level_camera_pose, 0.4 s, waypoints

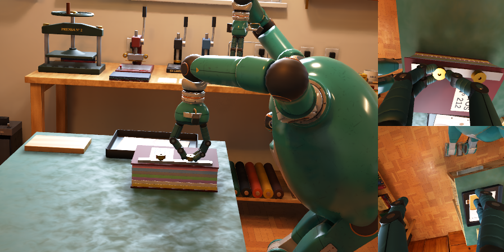R 189 257 1961, 0 100 0, -21 0 -98, 126, tips 0 -75 146, 12 74 147, -12 74 147. L 24 440 1394, -1 100 0, -100 -1 -6, 13, tips 0 15 144, 12 -16 145, -12 -15 145. Base. Camera 538, 1 25 97, 100 -5 0
R547564740500600500479500402126t500500500i500500500m500500500 L506610599499600500400499494013t500500500i500500500m500500500 B500500500

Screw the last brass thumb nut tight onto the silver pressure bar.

L506610599499600500424499565000t500470482i500524489m500524488
